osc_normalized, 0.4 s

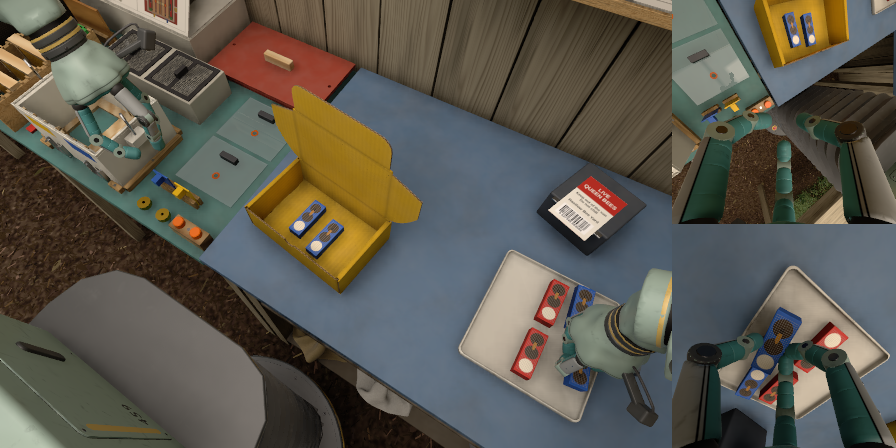R 488 -456 850, 0 0 -100, -13 99 0, 18, tips 0 -35 146, 9 5 144, -4 5 145. L 378 239 1041, -5 -42 -91, 8 -91 42, 34, tips 0 25 147, 21 -12 147, -22 -13 147. Base. Camera 208 -245 1524, 37 29 -88, 54 -84 -5

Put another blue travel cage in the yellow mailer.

[-0.086, 0.570, 0.250, -0.006, 0.003, -0.095, 0.95, 0.000, 0.000, 0.000, 0.000, 0.000, 0.000, 0.000, 0.000, 0.000, -0.006, 0.003, 0.002, 0.000, 0.000, 0.000, 0.52, 0.000, 0.000, 0.000, 0.000, 0.000, 0.000, 0.000, 0.000, 0.000, 0.000, 0.000, 0.000]
